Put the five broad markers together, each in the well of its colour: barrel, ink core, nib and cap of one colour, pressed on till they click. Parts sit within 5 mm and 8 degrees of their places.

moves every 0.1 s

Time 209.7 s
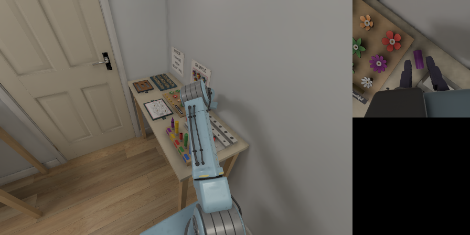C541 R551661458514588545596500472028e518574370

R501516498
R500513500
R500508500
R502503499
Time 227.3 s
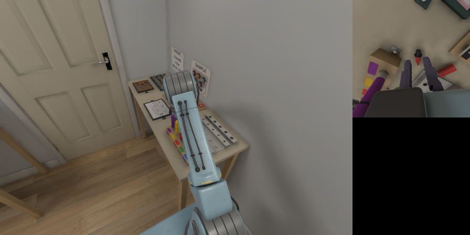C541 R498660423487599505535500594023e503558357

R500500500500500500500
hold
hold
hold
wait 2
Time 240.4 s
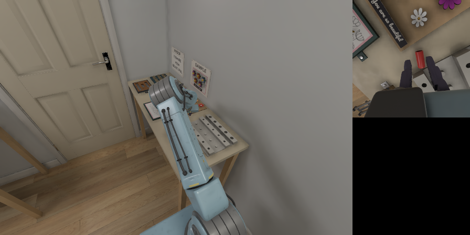C541 R514658438496593536599500510029e492564357

R502506496
R505511493500501500500
R505515495
R502517498
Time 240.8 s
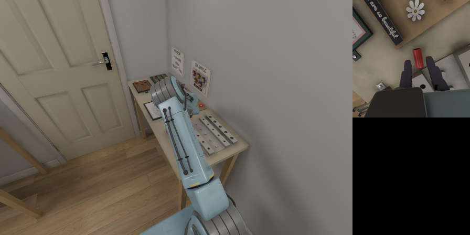C541 R516662436497593536600500509029e493565358

R500514500
R500508500
R502503500
R503502500
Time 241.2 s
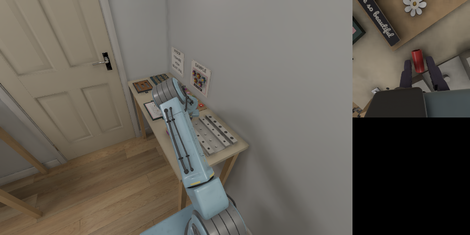C541 R516666436497593536600500509029e494567360

R503500500
hold
hold
R500500500500500500482
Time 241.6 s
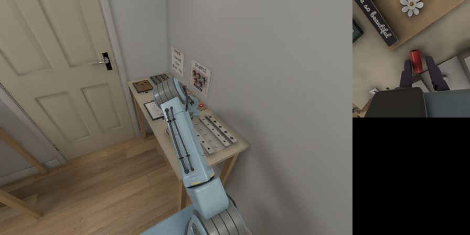C541 R517666436497593536600500509029e495567360

hold
hold
hold
hold
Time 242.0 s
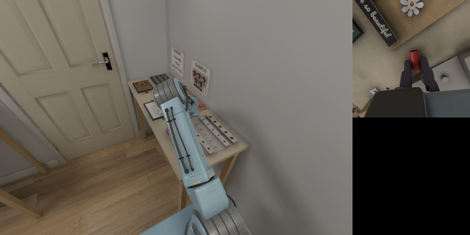C541 R517667436497593536600500509018e495567360

hold
hold
hold
R500492500
R500483499499501500500
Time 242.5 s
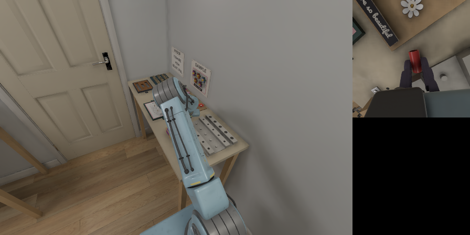C541 R517664436497593535600500509018e494566359

R500474495497503500500
R499469491494506500500
R498467485489510500500
R497467480485514500500
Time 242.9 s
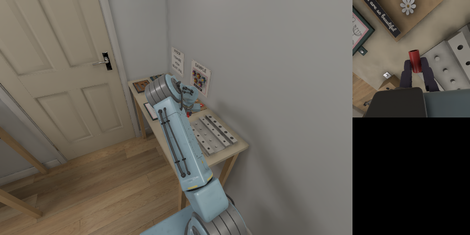C541 R516651431500597524600501498018e490561354

R497470474481518501500e484498490
R496473471479520503500e491500495
R495478470479520504500
R495481470479521506500
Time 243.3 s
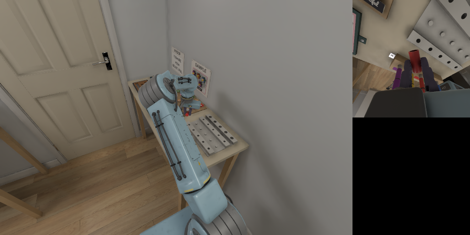C541 R514640419498600495595500469018e486560351

R495483470479521508500
R494485470479521510500
R493486471481520512500
R493487471482521513500
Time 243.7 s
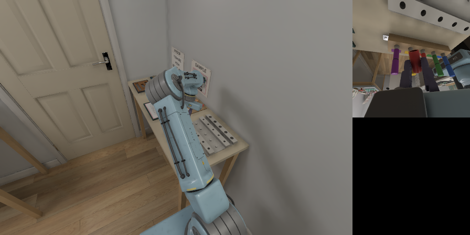C541 R512633406478593471581500441018e491557351

R492488471482521515500
R492488472483521516500
R492489473485521517500
R492488474487521518500
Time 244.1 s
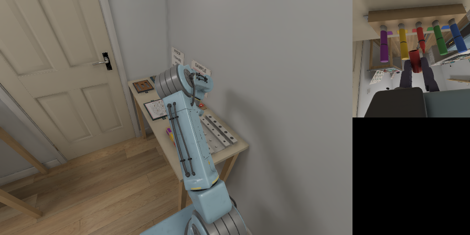C541 R508628394448576463558500419018e499552351

R492489475488521519500e515488495
R492490476490520520500e514490495
R492492476491520521500
R494494477493520520500
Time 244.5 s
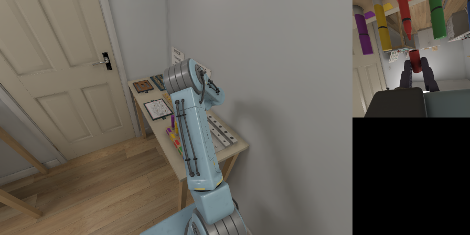C541 R505624384419552474531500405018e505547348

R495498481495517517500
R496502485497513513500
R497505491498509509500
R499506495499505505500
